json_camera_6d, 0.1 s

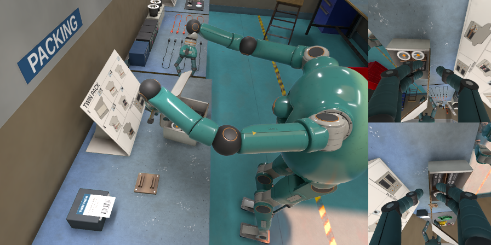R 0 -246 1260, -19 93 30, 95 25 -17, 25, tips 0 -21 146, 12 21 147, -12 21 147. L -97 -34 1032, 6 32 94, -95 -27 16, 26, tips 0 22 145, 12 -22 146, -12 -21 147. Base. Camera 901, 5 -71 -70
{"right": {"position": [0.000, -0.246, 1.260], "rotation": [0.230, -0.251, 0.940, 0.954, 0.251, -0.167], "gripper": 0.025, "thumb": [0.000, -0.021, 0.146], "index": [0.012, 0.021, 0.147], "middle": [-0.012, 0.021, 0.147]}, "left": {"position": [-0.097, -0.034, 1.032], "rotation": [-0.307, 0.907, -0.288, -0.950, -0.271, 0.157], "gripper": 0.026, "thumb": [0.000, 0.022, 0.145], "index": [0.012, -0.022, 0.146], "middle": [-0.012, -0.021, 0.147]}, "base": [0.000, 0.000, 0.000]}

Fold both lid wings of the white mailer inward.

{"right": {"position": [-0.001, -0.245, 1.260], "rotation": [0.230, -0.251, 0.940, 0.953, 0.251, -0.167], "gripper": 0.016, "thumb": [0.000, -0.017, 0.146], "index": [0.012, 0.015, 0.147], "middle": [-0.012, 0.016, 0.147]}, "left": {"position": [-0.098, -0.033, 1.033], "rotation": [-0.307, 0.907, -0.288, -0.950, -0.272, 0.156], "gripper": 0.018, "thumb": [0.000, 0.017, 0.145], "index": [0.012, -0.018, 0.146], "middle": [-0.012, -0.016, 0.147]}, "base": [0.000, 0.000, 0.000]}
